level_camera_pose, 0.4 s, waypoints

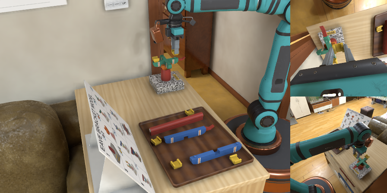R 116 546 1305, 0 100 -1, 26 -1 -96, 31. Camera 764, -3 53 85, 100 6 0
R529636576500600499526499404031

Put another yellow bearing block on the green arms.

R530640588500600500527500404023
